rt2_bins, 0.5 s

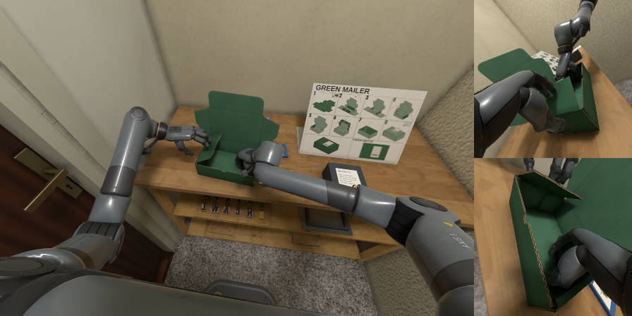R 559 40 19, 0 1 -100, 78 62 1, 40, tips 17 18 124, 26 75 125, 6 75 125, -15 75 121. L 570 225 105, 13 -41 -90, -26 86 -43, 61, tips 17 -9 123, 27 -84 124, 6 -88 124, -16 -86 121. Base. Head 8 50. Camera 122 10 616, 64 9 -77, 14 -99 0

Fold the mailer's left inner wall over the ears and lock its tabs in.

0 128 128 128 128 128 128 188 128 129 127 128 128 128 128 128 128 128 128 128 125 114 109 160 123 84 152 128 129 128 128 129 128 128 134 128 128 132 128 128 128 128 128 128
